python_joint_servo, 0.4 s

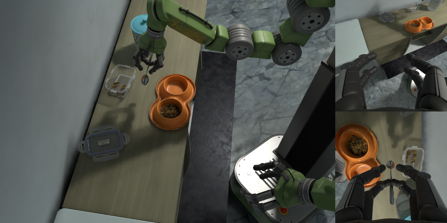R joints 35 10 77 39 68 -151 83, 521 -477 153, 22 -5 -97, 60 -78 18, 22, tips 18 -19 146, 18 19 147, -18 6 143, -18 -7 142. L joints 10 4 71 62 114 -151 103, 560 101 227, 25 -68 -69, -94 -34 -1, 64, tips 18 40 147, 18 -40 147, -18 -40 146, -18 40 146. Torso joints 698. Camera 969 273 1128, -33 -46 -82, -81 59 0
right.servo_j([0.607, 0.176, 1.347, 0.687, 1.192, -2.644, 1.446])
right.gripper.move(0.022)
right.move_thumb(0.018, -0.019, 0.146)
right.move_index(0.018, 0.019, 0.147)
right.move_middle(-0.018, 0.006, 0.143)
right.move_ring(-0.018, -0.007, 0.142)
left.servo_j([0.180, 0.066, 1.232, 1.076, 1.992, -2.633, 1.804])
left.gripper.move(0.064)
left.move_thumb(0.018, 0.040, 0.147)
left.move_index(0.018, -0.040, 0.147)
left.move_middle(-0.018, -0.040, 0.146)
left.move_ring(-0.018, 0.040, 0.146)
torso.move(0.698)

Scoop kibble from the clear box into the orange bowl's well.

right.servo_j([0.740, 0.376, 1.182, 0.585, 1.218, -2.521, 1.374])
right.move_thumb(0.018, -0.019, 0.147)
right.move_middle(-0.018, -0.012, 0.132)
right.move_ring(-0.018, 0.012, 0.131)
left.servo_j([0.180, 0.066, 1.233, 1.076, 1.992, -2.634, 1.804])
left.gripper.move(0.065)
left.move_middle(-0.018, -0.041, 0.146)
left.move_ring(-0.018, 0.041, 0.146)
